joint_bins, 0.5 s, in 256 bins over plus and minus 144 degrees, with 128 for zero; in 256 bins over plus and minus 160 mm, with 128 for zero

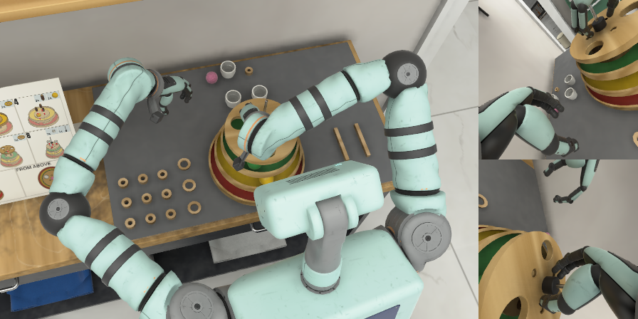R joints 137 44 -94 117 119 -116 122, 480 -56 201, 5 -46 -88, 99 12 0, 37, tips 13 15 104, 20 64 106, 6 64 105. L joints 100 59 -63 84 129 -78 2, 611 107 184, 0 0 -100, -39 92 0, 44, tips 12 -11 105, 20 -68 106, 5 -67 105. Torso joints 136. Base. Camera -42 256 1226, 40 -20 -89, -36 -93 5

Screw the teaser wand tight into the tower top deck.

104 144 151 141 105 153 72 117 128 128 128 128 128 128 128 128 128 128 128 128 128 128 128 128 139 128 128 128 128 128 128 128 128 128 129 128 128 128
